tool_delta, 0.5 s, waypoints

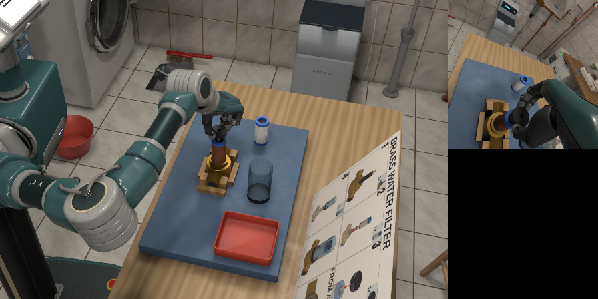R 1 878 950, 1 100 0, 66 -1 75, 29, tips 15 24 124, 24 68 125, 7 69 125, -10 42 56, -22 42 51. Camera 1061, 1 70 71, 100 -1 0

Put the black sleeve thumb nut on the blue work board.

R500500497500501500485t501515496i499493498m499492497r499501500l500500500
